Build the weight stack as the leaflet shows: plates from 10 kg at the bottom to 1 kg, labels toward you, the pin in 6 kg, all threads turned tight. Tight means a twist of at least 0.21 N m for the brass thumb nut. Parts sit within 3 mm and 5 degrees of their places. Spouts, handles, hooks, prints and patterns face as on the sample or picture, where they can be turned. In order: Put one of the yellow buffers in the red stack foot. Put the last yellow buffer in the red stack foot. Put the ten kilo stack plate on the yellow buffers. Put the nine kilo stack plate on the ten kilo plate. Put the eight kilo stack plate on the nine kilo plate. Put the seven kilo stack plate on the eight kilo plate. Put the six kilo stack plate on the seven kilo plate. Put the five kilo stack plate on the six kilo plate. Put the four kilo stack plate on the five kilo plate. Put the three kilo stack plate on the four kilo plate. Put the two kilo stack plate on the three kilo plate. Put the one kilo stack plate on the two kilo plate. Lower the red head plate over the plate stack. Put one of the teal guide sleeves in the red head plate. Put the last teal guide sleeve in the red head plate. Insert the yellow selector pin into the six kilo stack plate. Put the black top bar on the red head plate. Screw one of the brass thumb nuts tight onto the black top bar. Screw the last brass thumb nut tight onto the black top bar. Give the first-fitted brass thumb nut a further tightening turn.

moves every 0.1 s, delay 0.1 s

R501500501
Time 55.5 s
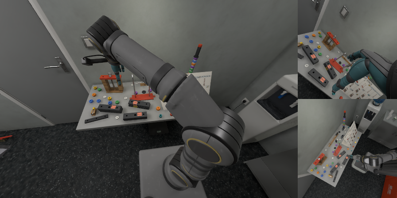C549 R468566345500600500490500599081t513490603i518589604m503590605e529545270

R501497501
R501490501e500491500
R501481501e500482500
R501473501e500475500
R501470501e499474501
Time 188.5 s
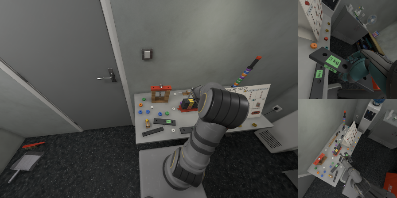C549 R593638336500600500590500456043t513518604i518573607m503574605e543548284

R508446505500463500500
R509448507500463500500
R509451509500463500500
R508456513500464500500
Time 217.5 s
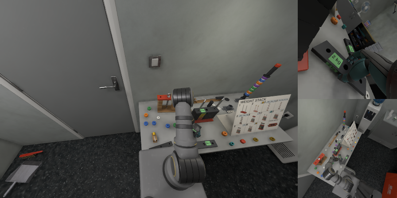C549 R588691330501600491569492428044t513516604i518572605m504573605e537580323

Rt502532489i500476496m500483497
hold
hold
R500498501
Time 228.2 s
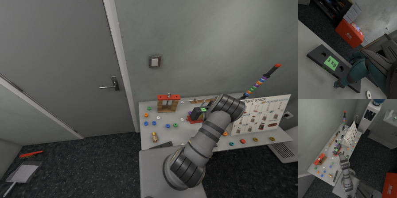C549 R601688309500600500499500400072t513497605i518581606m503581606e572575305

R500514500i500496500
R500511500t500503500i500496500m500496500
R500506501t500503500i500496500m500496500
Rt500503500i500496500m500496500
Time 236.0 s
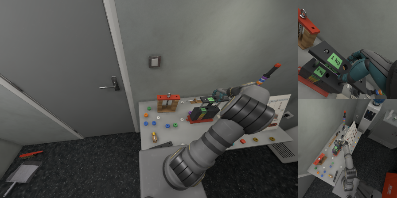C549 R616628363499600502497498600042t513515605i518568605m504571605e564557287

hold
hold
hold
hold
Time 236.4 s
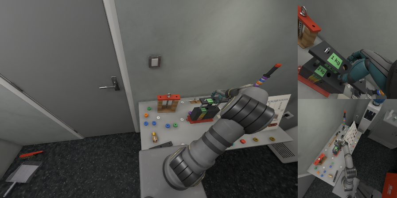C549 R616631363499600502497498600042t513515605i518568605m504571605e565557288

hold
hold
R500496499
hold
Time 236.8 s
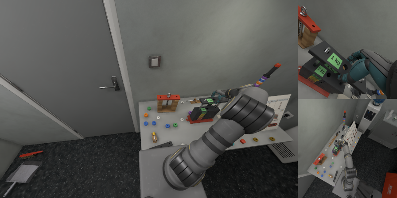C549 R616631363499600502497498600042t513515605i518568605m504571605e565557288

hold
R499496500
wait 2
R499507499
R499520499
R499536499
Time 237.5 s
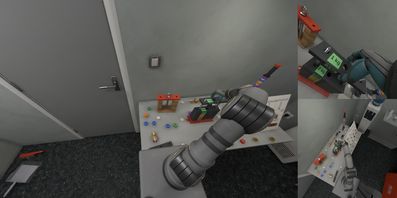C549 R616634363499600502497498600042t513515605i518568605m504571605e566558288

R499544500
R498544501
R499537501
R499526501
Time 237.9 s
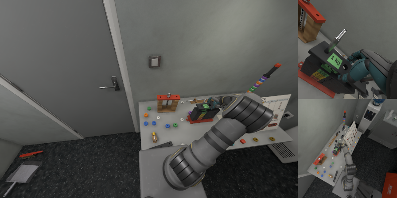C549 R616650363499600502497498600042t513515605i518568605m504571605e571563291

R499516501
R499507501
hold
hold
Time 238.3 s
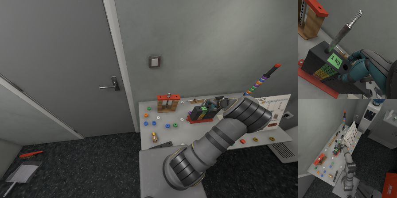C549 R616655364499600502498498600042t513515605i517568605m504571605e573565292

R499501500t502527492i500483497m499490498
R499500500t501509499i500494500m500497500
R500499500t500499500i500501500m500501500
R500497499t500499500i500501500
R500487499t500499500i500501500m500502500
R499475502t500499500i500502500m500502500
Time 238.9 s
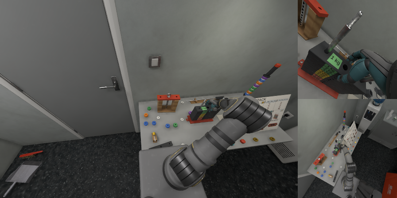C549 R616654363499600502497498600048t512512605i518571605m503573605e573564291

R493466518t500494500i500504500m500505500
R485466535500499500500t500487500i500510500m500510500
R474471546499499500500t500486500i500511500m500511500
R464477548499499500500t500491500i500506500m500507500
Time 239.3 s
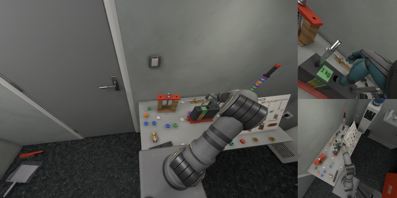C549 R613643371499600502497498600064t512503605i518578606m503581606e569562293

R454485543i500501500m500501500
R447493536m500497500
R442500528m500496500
R438505521
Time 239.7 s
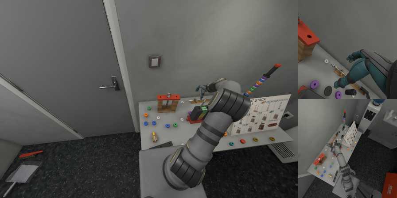C549 R593638387499600501496499600072t512497605i518581606m503582606e560561300

R436507515
R435507511500501500500
R435507507
R435506504500501500500
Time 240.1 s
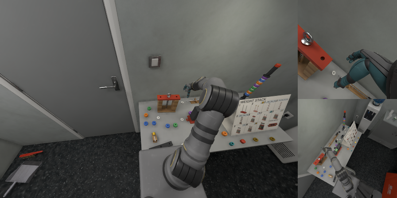C549 R570641392499600501497499600072t512497605i518581606m503581606e550558301

R434505500500501500500
R436506497499501499500
R447513495499501499500
R462520496
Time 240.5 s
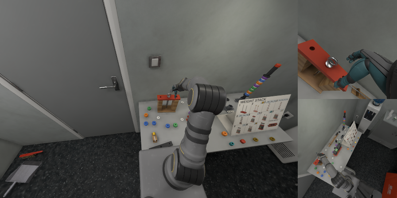C549 R550643392500600500498500600072t512497605i518581606m503581606e542556300

R480517498
R492509499
hold
R500500500
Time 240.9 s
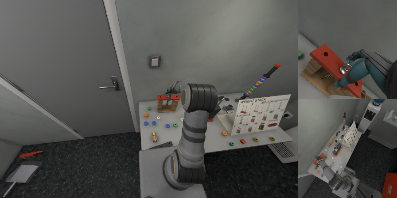C549 R542648391500600500499500600072t512497605i518581606m503581606e538556302

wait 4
R501500501
hold
hold
R501500500
hold
hold
R500507500t500503500i500496500m500495500
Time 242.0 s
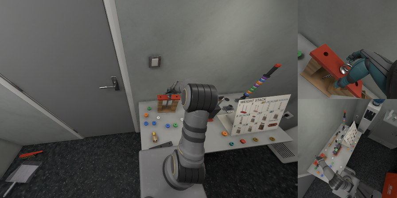C549 R542649392500600500499500600072t512497605i518581606m503581606e538556302

R500513500
R500515500t500503500m500495500
R500511501t500503500i500497500m500495500
R501506500i500497500m500495500
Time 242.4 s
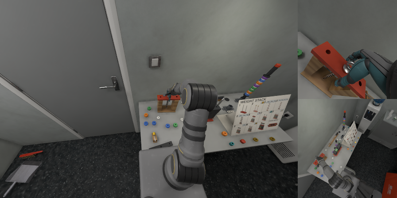C549 R542653392500600500499500600064t513500605i518577606m503576606e539558304

Rt500503500i500497500m500495500
Ri500497500m500495500
Rt500502500i500497500m500495500
Rt500502500i500497500m500498500
Rt500502500i500496500m500500499
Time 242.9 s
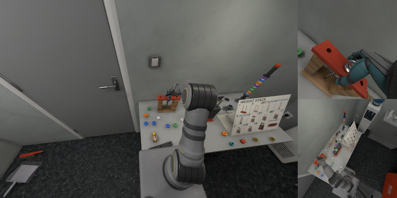C549 R542654392500600500499500600055t513504605i517573606m503570606e539558304

Rt500502500i500496500
Rt500502500i500496500
Rt500502499i500501499
R500500500t500503500i500501500
Rt500504500
Rt500505500
hold
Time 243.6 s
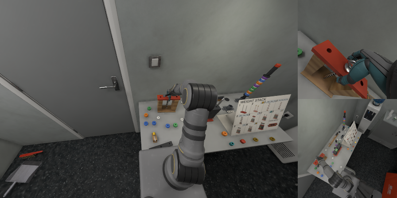C549 R542654392500600500499500600049t513509605i517571606m503570605e539558304

Rt500505499i500497499m500498500
Rt501519497i500487499m500493499
Rt503532491i500479496m500488498
Rt503536489i499477496m500487498
Rt503538488i499475495m500485497
Ri499475494
Rt504538487
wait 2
R500498500
R500496500
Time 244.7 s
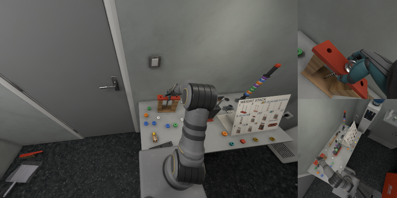C549 R542654392500600500499500600044t513512605i517568605m503568605e539558304

R500494500
R501491500
R501485500
R501479500
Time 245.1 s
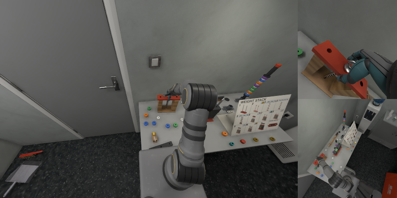C549 R542652391500600500499500600044t513512605i517568605m503568605e539557303

R502472495
R503463486
R508461470501498501500
R514463456501496501500
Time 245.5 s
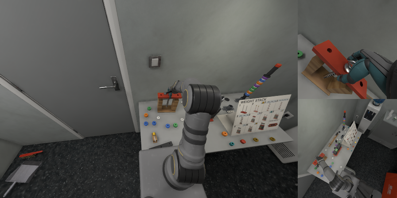C549 R543642387500600500498500600044t513512605i517568605m503568605e538552295

R524466452500496501500
R532464458500496501500t502538487m501486496
R542463472500497501500
R549463487500497500500
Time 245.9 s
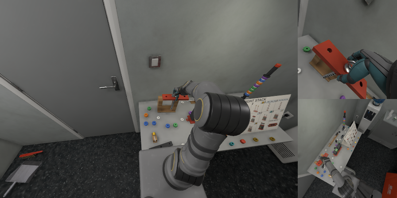C549 R551632373499600501494499600044t513512605i517568605m503568605e539547282

R553465502
R555466512
R555468518
R555468518
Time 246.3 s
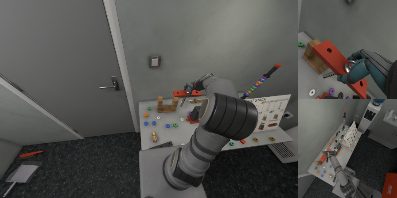C549 R572620374498600501492499600044t513512605i517568605m503568605e543548283

R556470514
R558471508500499499500
R558474498
R558477487
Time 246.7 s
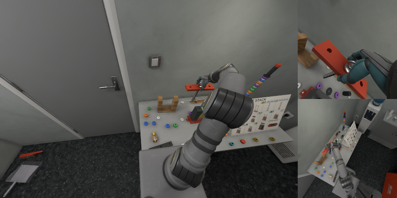C549 R590612378499600500491500600044t513512605i517568605m503568605e549551289

R555481475
R550486468501499499500t501538487
R538495469
R526503476
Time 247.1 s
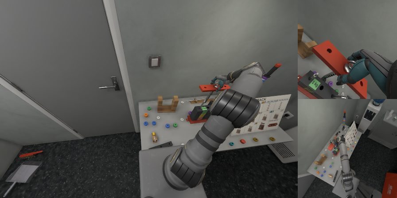C549 R610608369499600500490500599044t512512605i517568605m503568605e557555291

R513507486
R506506493
R501502497
hold
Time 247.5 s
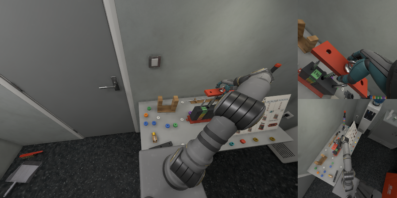C549 R615612364499600500490500599044t510512605i517568605m503568605e560556290

Rt505538487m501485496
R499495500
hold
hold
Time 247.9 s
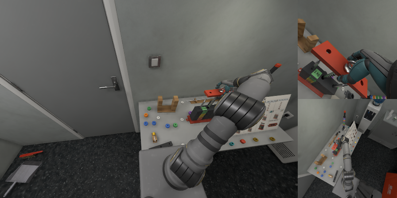C549 R615612364500600500490500599044t511512605i517568605m504568605e560556290

hold
R498495499
hold
R498494499
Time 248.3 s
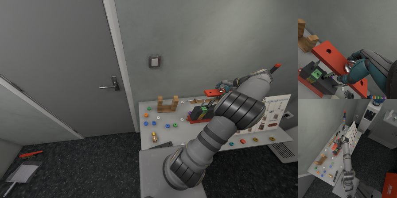C549 R615612364500600500490500599044t511512605i517568605m504568605e560555290

hold
hold
R499495499
hold
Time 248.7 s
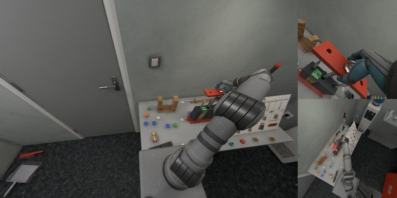C549 R615612363500600500490500599044t511512605i517568605m504568605e560555290

R499496499500501499500
hold
R498500499499502499500
R498506499
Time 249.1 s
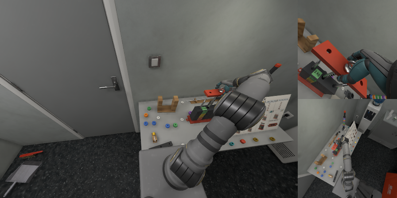C549 R615612363500600500490500600044t511512605i517568605m504568605e559555289

R499516499
R499526499t505538487
R499535499
R499540499
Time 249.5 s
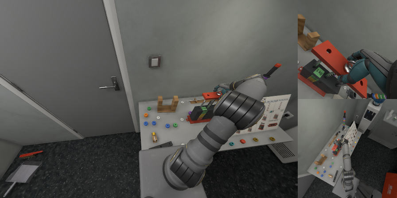C549 R615620363501600500492501600044t512512605i517568605m504568605e559555290

R499542499
R500543499
R499555499
R500551500t503530488i500474493m500491499
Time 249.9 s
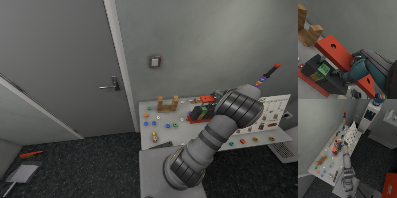C549 R615638363501600499492501600024t513523602i517561604m504556602e564559293

R498540501
R498527501
R499515501
R499506500
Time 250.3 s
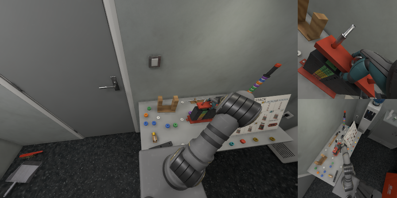C549 R615651363501600499492501600024t513522603i517561604m504555604e567563295

Rt504532487i500478494
hold
hold
hold
R500496500500500500500
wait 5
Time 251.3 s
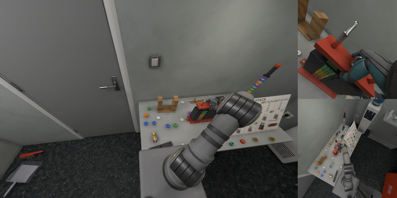C549 R615652363501600500492500600024t513522603i517560604m504555603e568563295

hold
Ri500479494m500493497
R499500500t502523493i500485497m500495498
R499501500t501507499i500495500m500499500
R498502501t500499500i500501500m500501500
Rt500499500i500501500m500501500
Rt500499500i500502500m500502500
R499502500t500499500i500502501m500502500
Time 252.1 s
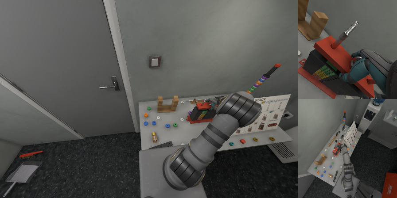C549 R615652364501600500492500600029t512518603i517562604m504557604e569563296

Rt500495500i500507501m500508500
Rt501486501i500515501m500517500
Rt501484501i500519501m500515501
R500502500t500490501i500510500m499512501
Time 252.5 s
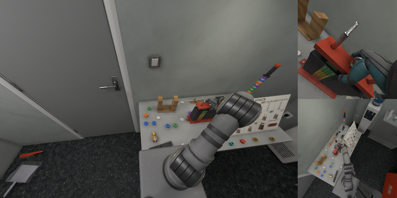C549 R615652364501600500492500600042t512512603i517569605m504565604e569563296

Rt500497500i501500500m499504501
Rt500501500i500495500
Ri500496500m500499500
Rm500499500
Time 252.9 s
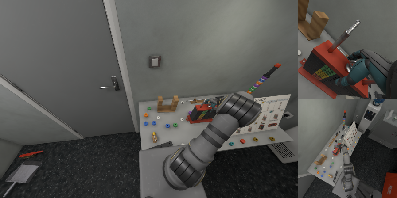C549 R615652364501600500492500600060t513503604i518576605m503576605e569564296

hold
R500499501
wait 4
R499499501
hold
R500498501
R500495500500499500500
R500492500
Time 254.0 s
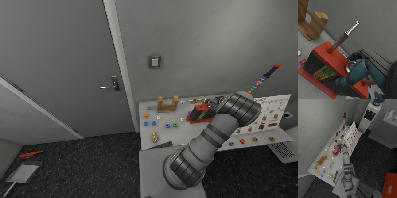C549 R615652364501600500492500600059t513504604i517575605m503575605e569563296

R500490500
R500489500500499500500
R500489500
R500490500500499501500
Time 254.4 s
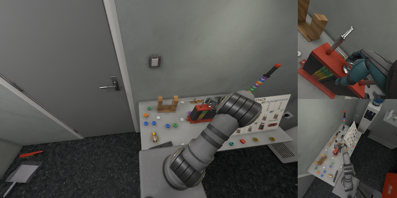C549 R615648364501600500490500600059t513504604i517575605m503575605e567562295

R500493500
hold
hold
hold
